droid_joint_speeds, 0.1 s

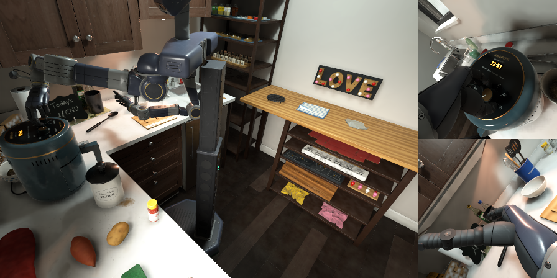R joints 27 -8 -55 92 82 52 3, 524 -125 239, 97 23 1, 23 -97 0, 96, tips 104 -19 73, 21 106 124, 4 106 125, -12 107 122, -28 104 102. L joints 25 103 -108 56 85 -110 135, 567 310 328, 0 0 -100, 34 -94 0, 33, tips 15 -22 125, 24 -70 125, 6 -70 126, -10 -40 66, -21 -39 59. Torso joints 799. Base. Camera -281 955 818, 15 -81 -56, -98 -21 5

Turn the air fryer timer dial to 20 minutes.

[0.00, -0.01, 0.00, 0.00, -0.01, 0.00, 0.00, 0.00, 0.000, 0.000, 0.000, 0.000, 0.000, 0.000, 0.000, 0.000, 0.000, 0.000, 0.000, 0.000, 0.000, 0.000, 0.000, 0.01, 0.00, 0.00, 0.01, 0.00, 0.00, 0.01, 0.84, 0.000, -0.061, -0.011, -0.002, 0.029, -0.001, -0.010, 0.019, -0.001, 0.000, 0.000, 0.000, 0.000, 0.000, 0.000, 0.000, 0.000, 0.000, 0.00]
